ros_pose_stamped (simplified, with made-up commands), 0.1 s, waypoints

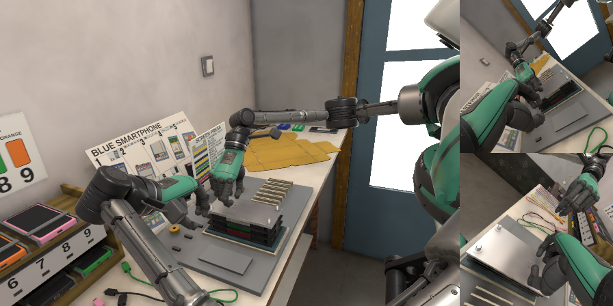R 511 41 103, 0 4 -100, -1 100 4, 9, tips 17 30 106, 18 64 108, 6 44 74, -10 40 66, -21 39 59. L 505 201 166, 0 -35 -94, 1 94 -35, 17, tips 15 -31 125, 23 -63 125, 6 -63 125, -10 -41 66, -21 -39 59. Base. Camera 198 558 494, 47 -79 -38, -87 -48 -9
right_pose: {position: {x: 0.5111, y: 0.0412, z: 0.1031}, orientation: {x: 0.003, y: -1.000, z: -0.018, w: 0.000}}
right_gripper: {position: 0.0092}
right_thumb: {thumb_x: 0.0173, thumb_y: 0.0300, thumb_z: 0.1061}
right_index: {index_x: 0.0175, index_y: 0.0645, index_z: 0.1079}
right_middle: {middle_x: 0.0064, middle_y: 0.0439, middle_z: 0.0741}
right_ring: {ring_x: -0.0104, ring_y: 0.0402, ring_z: 0.0657}
right_little: {little_x: -0.0213, little_y: 0.0392, little_z: 0.0594}
left_pose: {position: {x: 0.5053, y: 0.2006, z: 0.1663}, orientation: {x: 0.006, y: 0.984, z: -0.177, w: 0.003}}
left_gripper: {position: 0.0168}
left_thumb: {thumb_x: 0.0149, thumb_y: -0.0308, thumb_z: 0.1245}
left_index: {index_x: 0.0232, index_y: -0.0626, index_z: 0.1253}
left_middle: {middle_x: 0.0061, middle_y: -0.0628, middle_z: 0.1252}
left_ring: {ring_x: -0.0096, ring_y: -0.0406, ring_z: 0.0660}
left_little: {little_x: -0.0214, little_y: -0.0395, little_z: 0.0595}
base: {forward: 0.0000, left: 0.0000, turn_left: 0.000}

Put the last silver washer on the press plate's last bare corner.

right_pose: {position: {x: 0.5120, y: 0.0395, z: 0.0911}, orientation: {x: 0.004, y: -1.000, z: -0.017, w: -0.007}}
right_gripper: {position: 0.0082}
right_thumb: {thumb_x: 0.0173, thumb_y: 0.0298, thumb_z: 0.1062}
right_index: {index_x: 0.0173, index_y: 0.0640, index_z: 0.1077}
right_middle: {middle_x: 0.0064, middle_y: 0.0440, middle_z: 0.0742}
right_ring: {ring_x: -0.0095, ring_y: 0.0404, ring_z: 0.0657}
right_little: {little_x: -0.0208, little_y: 0.0391, little_z: 0.0586}
left_pose: {position: {x: 0.5062, y: 0.2009, z: 0.1672}, orientation: {x: 0.006, y: 0.984, z: -0.181, w: 0.004}}
left_gripper: {position: 0.0171}
left_thumb: {thumb_x: 0.0141, thumb_y: -0.0306, thumb_z: 0.1246}
left_middle: {middle_x: 0.0061, middle_y: -0.0623, middle_z: 0.1251}
left_ring: {ring_x: -0.0097, ring_y: -0.0399, ring_z: 0.0654}
left_little: {little_x: -0.0217, little_y: -0.0398, little_z: 0.0593}
base: {forward: -0.0002, left: -0.0002, turn_left: 0.000}
